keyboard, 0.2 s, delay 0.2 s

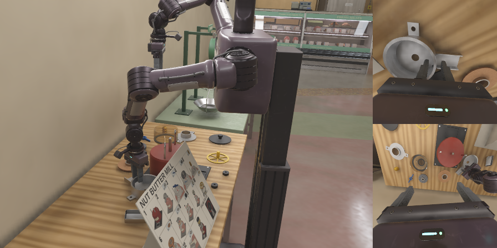R -113 324 1460, 0 100 0, -6 0 -100, 110. L -181 733 1218, 4 100 3, -68 0 74, 30. Base. Camera 780, 1 37 93, 100 -3 0

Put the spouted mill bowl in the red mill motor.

-
